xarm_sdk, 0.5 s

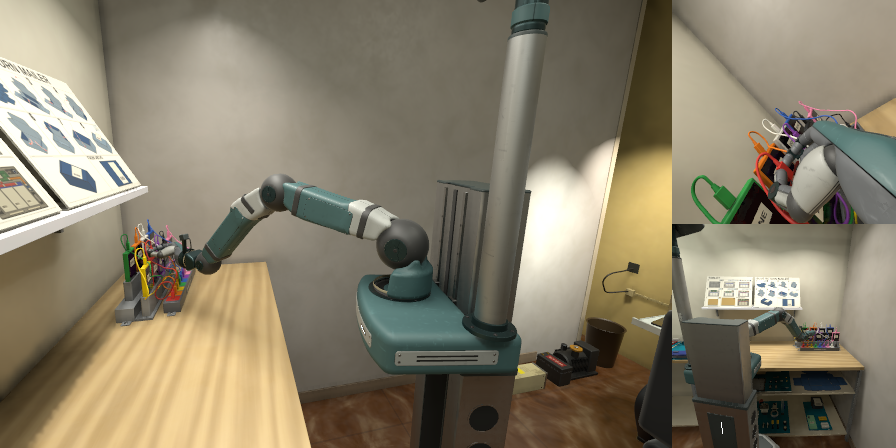R 800 -377 176, 99 13 -5, 13 -99 2, 0, tips 19 37 106, 18 58 108, 6 45 63. Base. Camera 251 696 501, -6 -98 -20, -100 6 3
arm.set_servo_cartesian([800.4, -376.6, 175.7, 156.4, -86.8, 31.3])
arm.set_gripper_position(0)
arm.move_thumb(19.0, 36.5, 106.0)
arm.move_index(18.3, 57.6, 108.0)
arm.move_middle(6.3, 45.3, 63.2)
base.move(0.0, 0.0, 0.0)

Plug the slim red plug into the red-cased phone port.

arm.set_servo_cartesian([800.5, -376.5, 168.4, 157.5, -86.1, 30.2])
arm.move_thumb(20.0, 50.5, 98.0)
arm.move_index(21.3, 44.6, 100.0)
arm.move_middle(6.3, 45.4, 63.1)
base.move(0.1, 0.0, 0.0)
